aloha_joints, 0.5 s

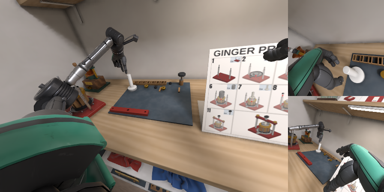R joints 92 62 -48 133 110 -43 20, 375 1 272, -4 64 -77, 49 68 54, 96, tips 15 -12 123, 21 106 124, 4 106 125, -13 107 122, -28 104 102. L joints 89 84 -51 89 53 -99 61, 486 611 159, 0 0 -100, -37 -93 0, 36, tips 15 -22 124, 23 -73 125, 6 -73 125, -10 -40 66, -21 -39 59. Torso joints 159. Base. Head 46 26. Camera 170 66 365, 51 64 -57, 70 -70 -17
[1.554, 1.472, -0.895, 1.553, 0.919, -1.730, 1.073, 0.38, 0.015, -0.022, 0.124, 0.023, -0.073, 0.125, 0.006, -0.073, 0.125, -0.010, -0.040, 0.066, -0.021, -0.039, 0.059, 1.600, 1.084, -0.830, 2.322, 1.915, -0.757, 0.351, 1.00, 0.015, -0.012, 0.123, 0.021, 0.106, 0.124, 0.004, 0.106, 0.125, -0.013, 0.107, 0.122, -0.028, 0.104, 0.102, 0.159, 0.000, 0.000, 0.000, 0.799, 0.452]

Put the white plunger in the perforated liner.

[1.549, 1.404, -0.903, 1.513, 0.864, -1.754, 1.132, 0.41, 0.015, -0.020, 0.124, 0.023, -0.073, 0.125, 0.006, -0.074, 0.125, -0.010, -0.040, 0.066, -0.021, -0.039, 0.060, 1.599, 1.084, -0.830, 2.321, 1.917, -0.757, 0.349, 1.00, 0.015, -0.012, 0.123, 0.021, 0.106, 0.124, 0.004, 0.106, 0.125, -0.013, 0.107, 0.122, -0.028, 0.104, 0.102, 0.159, 0.000, 0.000, 0.000, 0.797, 0.450]
